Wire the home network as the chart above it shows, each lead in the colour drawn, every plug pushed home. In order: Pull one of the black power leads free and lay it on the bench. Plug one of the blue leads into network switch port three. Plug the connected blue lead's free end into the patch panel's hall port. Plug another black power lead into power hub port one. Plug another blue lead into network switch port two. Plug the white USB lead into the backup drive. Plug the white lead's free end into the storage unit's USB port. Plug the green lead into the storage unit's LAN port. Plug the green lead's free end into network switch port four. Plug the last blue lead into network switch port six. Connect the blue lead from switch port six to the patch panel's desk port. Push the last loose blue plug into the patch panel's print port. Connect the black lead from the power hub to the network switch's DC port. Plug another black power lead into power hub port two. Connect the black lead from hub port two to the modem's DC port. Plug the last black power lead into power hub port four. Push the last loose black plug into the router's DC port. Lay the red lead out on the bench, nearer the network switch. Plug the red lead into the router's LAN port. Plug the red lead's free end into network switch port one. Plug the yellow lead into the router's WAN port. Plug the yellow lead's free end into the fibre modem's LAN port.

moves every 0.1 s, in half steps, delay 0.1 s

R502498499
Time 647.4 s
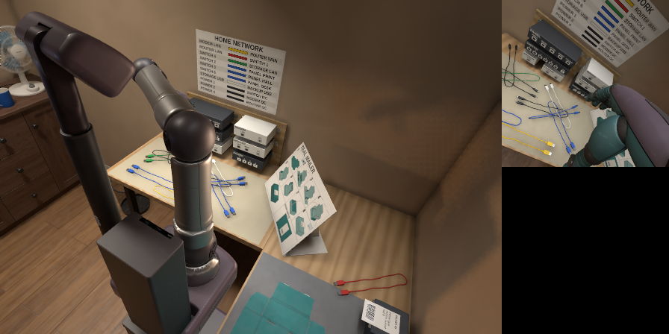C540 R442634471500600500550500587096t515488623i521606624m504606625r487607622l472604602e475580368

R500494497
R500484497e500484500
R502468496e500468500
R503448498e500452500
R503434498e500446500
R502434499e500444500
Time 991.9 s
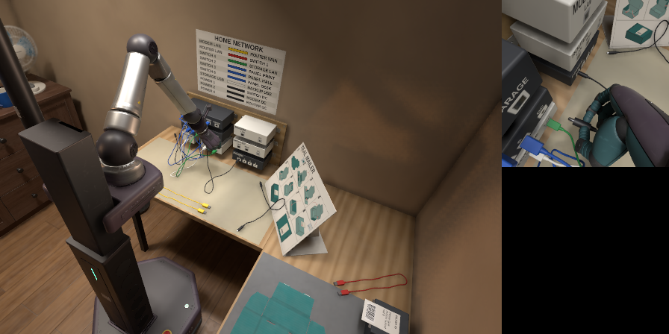C540 R466716547488588547586533461000t518535606i518556609m507545563r490543556l478542551e413588500

R505504525
hold
R500498500
hold
hold
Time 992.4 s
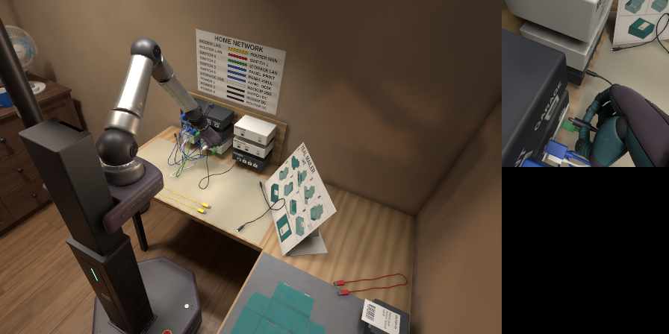C540 R467717552489587547584533458000t518535606i518556609m507545563r490543556l478542551e414590502

R504498499502500499500
R507498503503498498500
R509498506505498497500
R508498509
R508498509504498499500
R507498507
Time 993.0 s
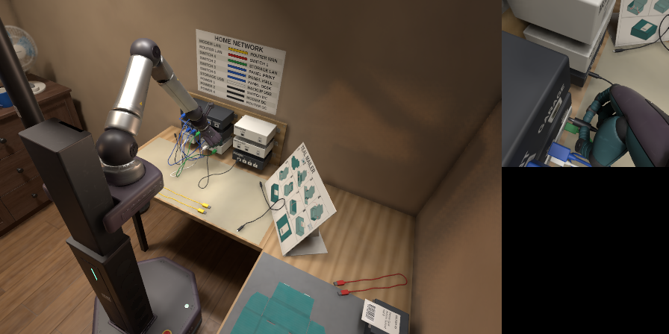C540 R468717554490587549585533460000t518535606i518556609m507545563r490543556l478542551e414590502

R507498507
R505498507
hold
R503498505
hold
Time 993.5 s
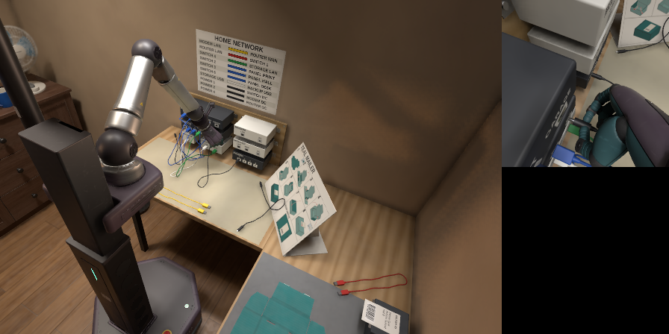C540 R469717554489586549585533460000t518535606i518556609m507545563r490543556l478542551e415591502

hold
hold
R505496507500504500500t503519489i505480485
R505496511498506501500t503520489i505480484
R507496514498508501500
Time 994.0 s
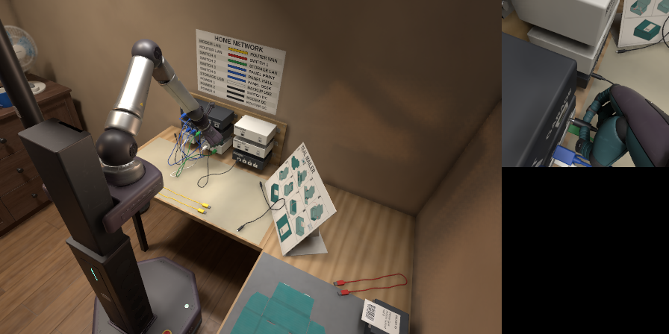C540 R469717555490587549585533459000t517536606i518556609m507545563r490543556l478542551e415591503

R506496515498510501500t504520488
R507494517498510501500
R508494519498510501500
R508496519
R510496518498506501500
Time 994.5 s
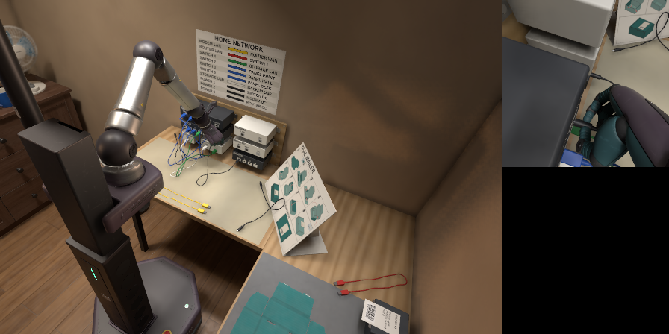C540 R470717557492588548582533453000t516536606i518556609m507545563r490543556l478542551e416593503

hold
R509496516t504520487i504480485
R509496516503500501500
hold
hold
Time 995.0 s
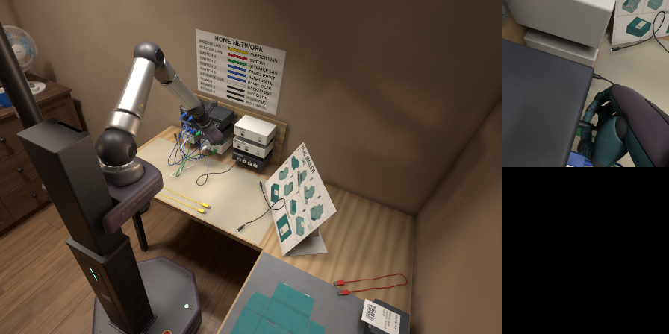C540 R470717557493588547581533451000t514536606i519556609m507545563r490543556l478542551e416593504

R506496513
R504496509t503511495i502489494
R501498502t501500500i500499500
R499498498t501498500i499502500
Rt501495501i497504499
R497500495t501492500i498510499m500499503r500499502l500499501
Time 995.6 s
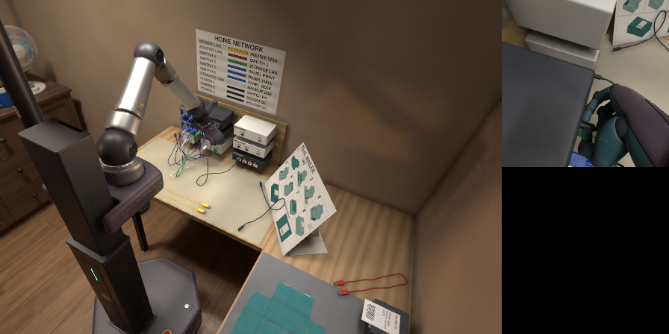C540 R470717558493587548581533451002t514534606i519558609m507545563r490543556l478542551e416593504

Rt502493501i498509499m500499507r500500504l501498505
Rt502498500i499505499m500498507r500499504l501499504
Rt502501500i500500499m500500506r500498506l501498504
R501488487m500500505r500498505l501499504
R498470470t501501500r500499504l500500504
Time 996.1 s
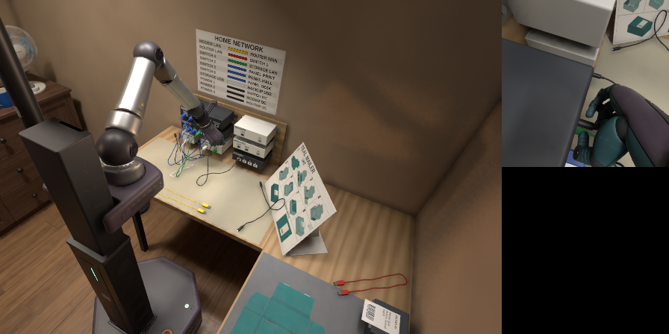C540 R470717557493587548581533452011t517528606i518566607m507543571r490541562l479539556e416592503

R503454442500494500500
R514448412499484498500r500500502
R527456399499472496500
R535470400501462494500
R533484411501456494500
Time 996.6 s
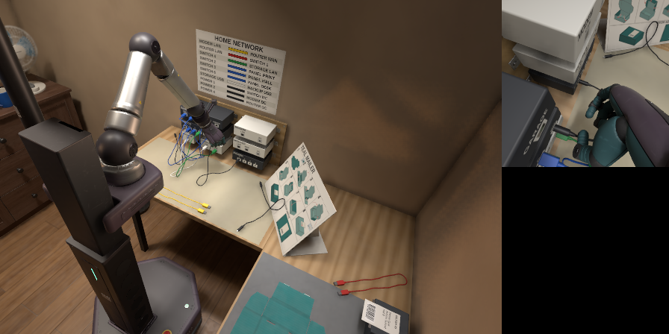C540 R472709544489588547585532459010t517529606i518565607m507543574r490540566l478539559e417581495

R535490420501452494500
R534494426501452494500
R533494428501450494500
R533494428503452493500e557488463
R533494428503450493500e559490462
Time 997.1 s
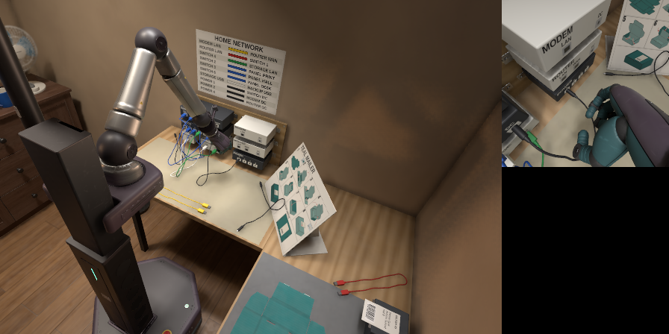C540 R479707528478588542595529490010t517529606i518565607m507543574r490540566l478539559e428576487

R531494430504452495500e560494461
R531494430504450495500
R534494430504452495500
R534496430504450495500
R533496431504452495500
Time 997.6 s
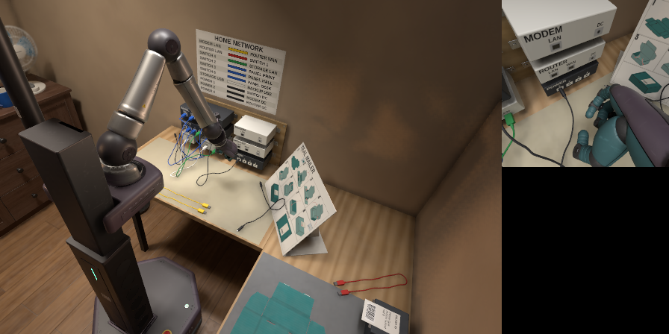C540 R485706514468588534594524524010t517529606i518565607m507543574r490540566l478539559e440575478

R531496430504450495500
R531494430505452497500
R531494430505450497500
R531494430506450498500
R531496430506450498500
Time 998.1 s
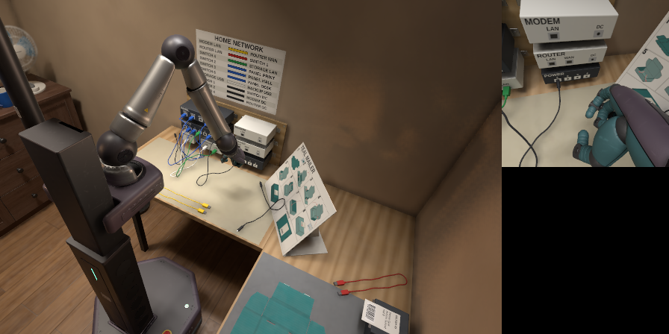C540 R491705500461589525581520556010t517529606i518565607m507543574r490540566l478539559e452578471

R531494430506452498500
R531494430506452498500
R530494431506452498500
R530496431506450498500
R531496432507450500500
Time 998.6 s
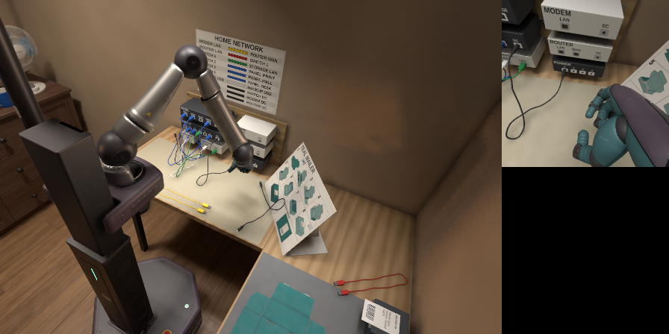C540 R498704486455588514557517580010t517529606i518565607m507543574r490540566l478539559e462583465

R531496432507450500500
R531494432507452500500
R530494431506452501500
R530494431506452501500
R530494431506450501500
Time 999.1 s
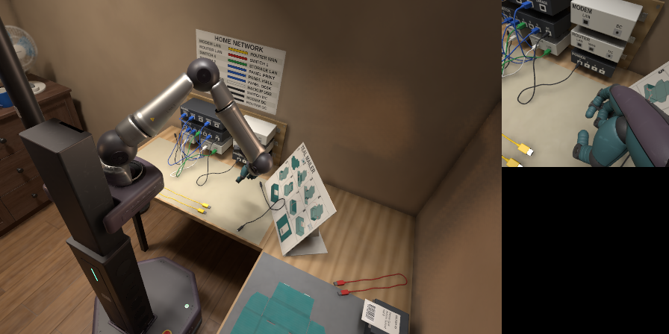C540 R504703471453588502526512596010t517529606i518565607m507543574r490540566l478539559e471590460

R528496432507450503500
R528500432507450503500
R528508435505452504500
R527520437505452504500
R523534445505450504500
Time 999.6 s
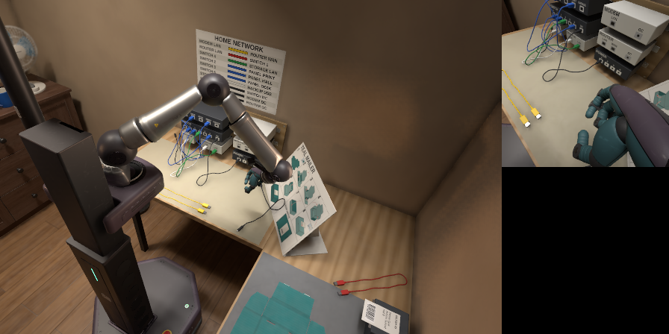C540 R511704457453587489491508599010t517529606i518565607m507543574r490540566l478539559e479600455

R517548454505450504500
R512558468505450504500
R505566479505452504500
R500572490505450504500
R498574497503450505500
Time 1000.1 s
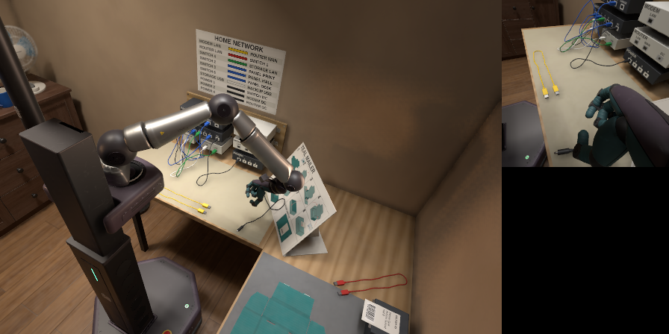C540 R514714449456587476458504591010t517529606i518565607m507543574r490540566l478539559e486616454

R497582499502450503500
R497594502502452503500e514596513
R496602501502460503500
R496602501502472503500
R497580499
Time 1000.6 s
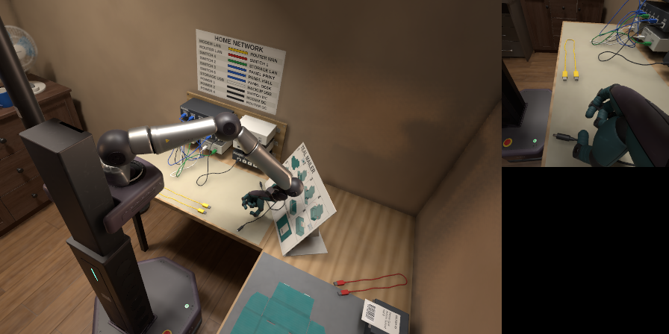C540 R514733449463586465431500572010t517529606i518565607m507543574r490540566l478539559e488636457

R497550499500494500500
hold
hold
hold
hold
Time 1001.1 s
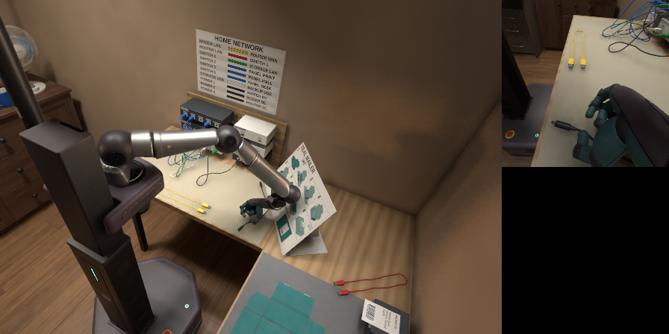C540 R514741449464586463428500569010t517529606i518565607m507543574r490540566l478539559e488642456

R483504485498496501500
R468512471497492502500
R459526462495490503500
R462534466495490503500
R474538477e495532511
R486536487e494536509
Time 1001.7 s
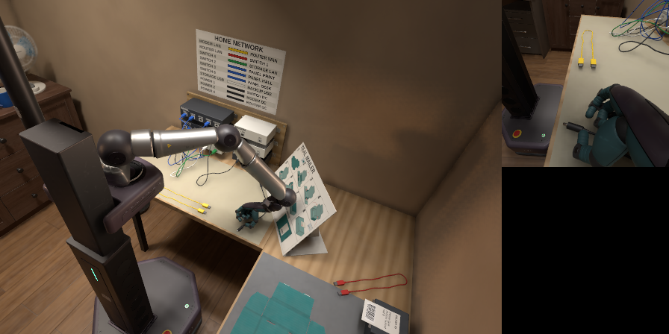C540 R509745443465584459424500565010t517529606i518565607m507543574r490540566l478539559e488643458

R494524495e497532507
R496512498
hold
R497500499
hold
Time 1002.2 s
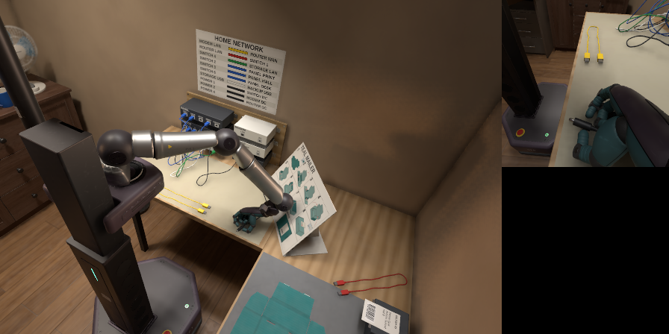C540 R508750442465584458424500565010t517529606i518565607m507543574r490540566l478539559e487647459

hold
Rt500504500i500496500
hold
Rt500504500i500496500
Ri500495500
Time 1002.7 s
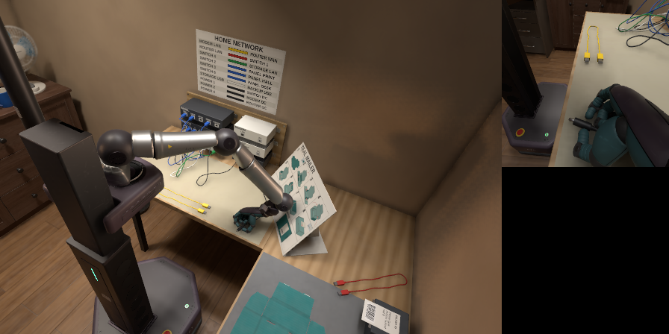C540 R508750442465584458424500565005t517532606i518562607m507543574r490540566l478539559e487647459

hold
Rt500498500i501495500
Rt500497500i500498500
Rt500501499i500498499r500500499
Rt500504499i500498499m500500497r500500497l501500498
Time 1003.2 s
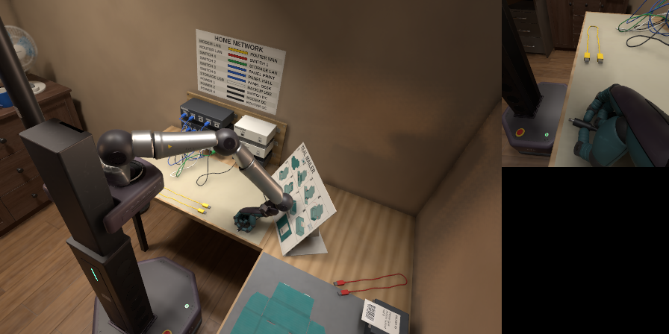C540 R508750442465584459424500565004t517532606i518557608m507543574r490540566l478539559e487647459

hold
Rm500500497r500500497l501500497
Rt500503499i500497499m500500497r500500497
Rm500500497r500500497l500500498
Rm500500497l500501498
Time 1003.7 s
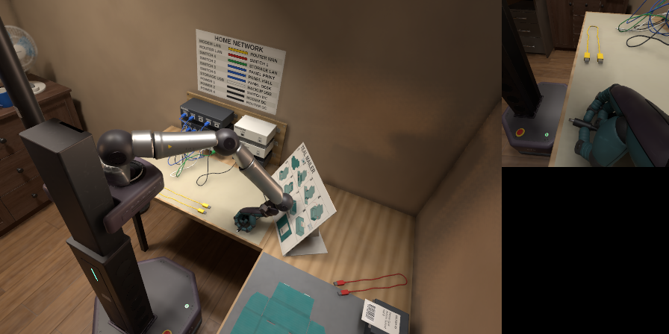C540 R508750442465584458424500565001t517534606i519557608m507543569r490540562l479539556e487647459

Rt501503499i501497499m500501498r500501498
Rm500501498l500501498
R497494499t501505498i501496498
R497468499t501508496i501493496r500501499
R498434501500502500500t501511494i502490494m500500499r500501498l500500499
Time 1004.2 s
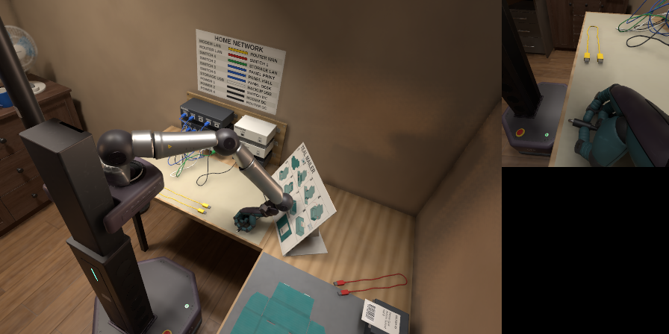C540 R507749442465584458424500565001t518535606i519556608m507544566r490541559l478541553e487646459

R498398501499508498500m500500498r500501498l500501499
R496374505499516498500t501511495i501489494r500501498l500501498
R494362509498526497500m500501498r500501498e486376507
R491356516495534496500t501508497i499492496e480372502
R490358521495542496500
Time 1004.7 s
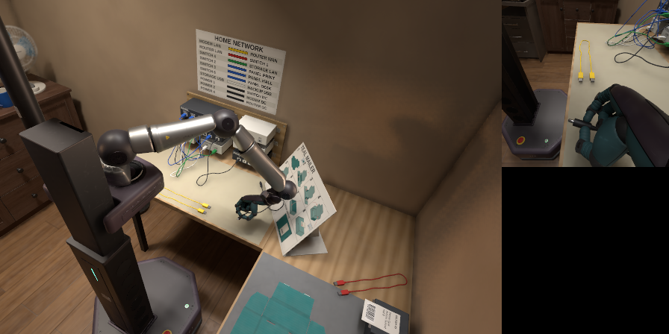C540 R507725444462584462432502573000t517535606i519556608m507545563r490543556l478542551e485624462

R488362525493546497500
R487366526492550496500
R485366527492550496500
R485366525492552496500
R485366525493550497500
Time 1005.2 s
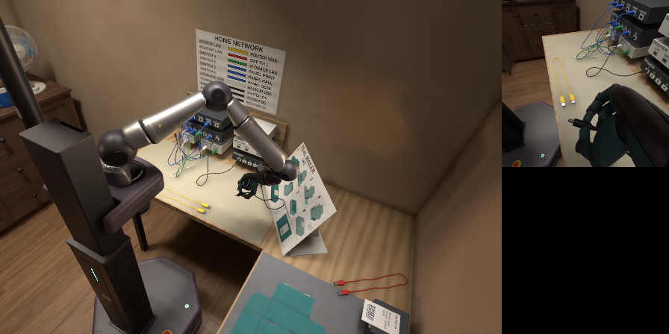C540 R505697450453584472460508591001t517535606i518556608m507545563r490543556l478542551e477601463

R484366523492552498500e440400491
R484366523492550498500
R484366523490550500500
R485366520491550501500
R485366520491550501500
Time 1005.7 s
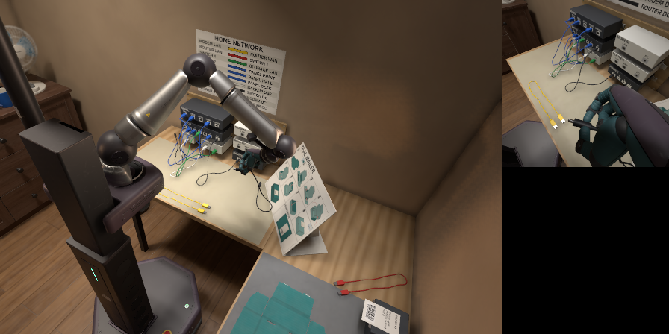C540 R502670455446583485495515599001t517535606i518556608m507545563r490543556l478542551e463581461

R484366519491552501500
R482366520491552501500
R483366521492550503500
R484366523492550503500
R487376526492550503500
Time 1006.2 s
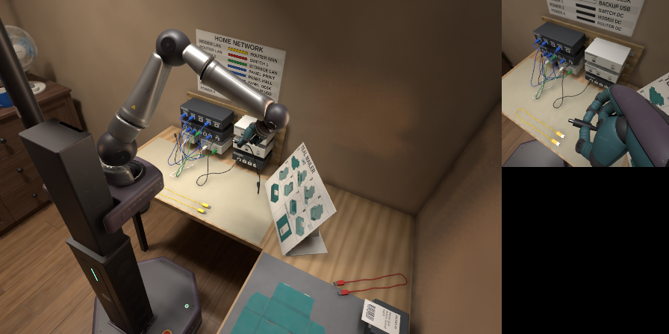C540 R499643460443582500530521593001t517535606i518556608m507545563r490543556l478542551e445567459

R493428539493550505500
R502492555493550505500e451480503
R511558561492550506500
R515596557492552506500
R516616552493552507500t502509496i502490494
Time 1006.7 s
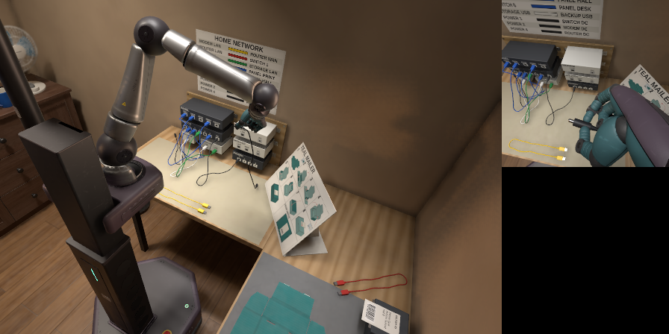C540 R500641471443581516559527576001t517535606i518556608m507545563r490543556l478542551e435563460

R516622547495552506500t502511495i502489493
R515624546495550506500t503512493i503487491
R515624546495550506500t502514492i503486490
R516624547495550506500t503516491i504485489
R516624547495552506500i503484489
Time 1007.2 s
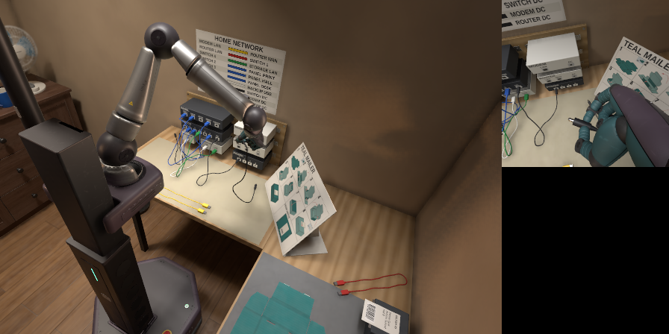C540 R503666482447578532580534550000t518535606i519556608m507545563r490543556l478542551e440569470

R515622550495552506500
R516622552496552508500
R516620555497550507500
R517620556497550507500
R517618559498550508500
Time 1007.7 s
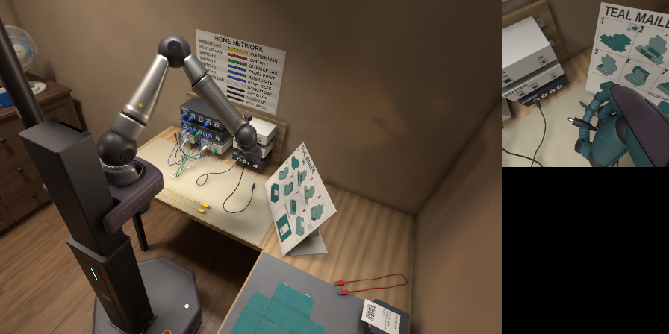C540 R508691493457577547590540518000t518535606i520556608m507545563r490543556l478542551e445581481

R518616561498552508500
R516616562500552507500
R513616561500552507500
R504618563501550509500
R487614565501550509500
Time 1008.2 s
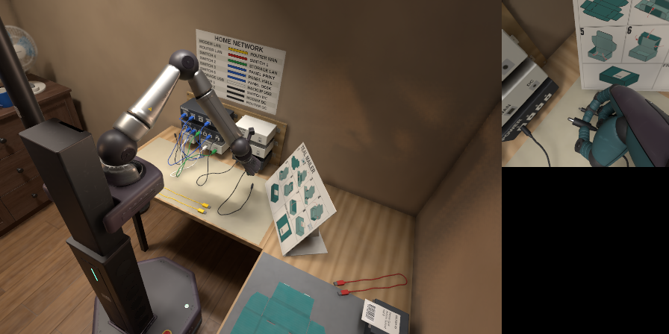C540 R511715507471575560588546485000t518535606i520556608m507545563r490543556l478542551e449596492

R456598567503546508500
R433580571502540506500e465538544
R439562584502532503500e483520521
R467552596501522502500t502512494i502487492m500500499e514516500
R496540596501514502500t501507497i501492495r499501499
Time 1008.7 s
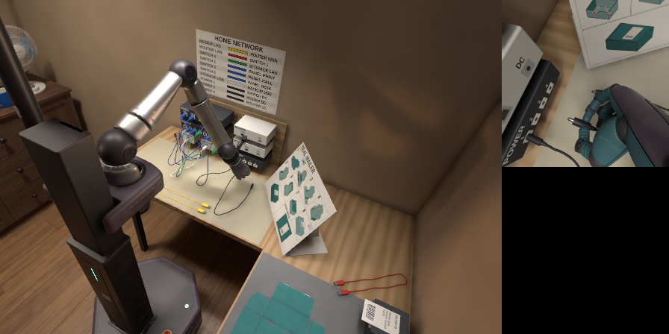C540 R503732523485573567579549464000t518535606i519556608m507545563r490543556l478542551e446604499

R511530582
R512516552
hold
R502500506
hold
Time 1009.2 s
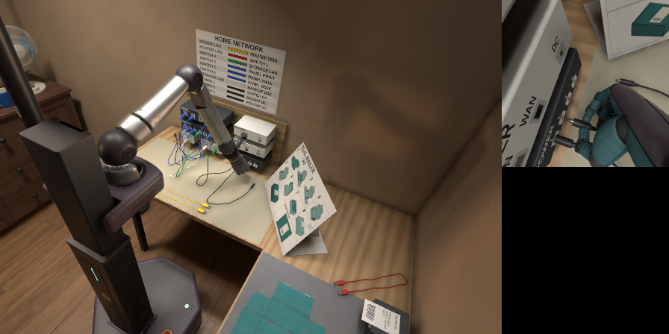C540 R505736534487572568577550461001t518535607i520556608m507545562r489544556l478542551e451607497

hold
hold
hold
R499506503495498503500
R506508508491498504500
R508506509491498504500
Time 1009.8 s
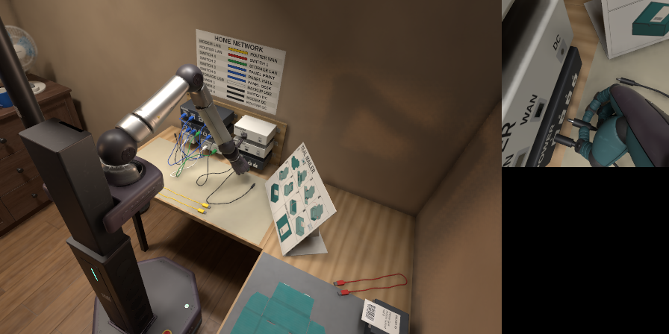C540 R504737534486574566577550461001t518535607i520556608m507545562r489544556l478542551e454607495

hold
hold
hold
hold
hold
hold
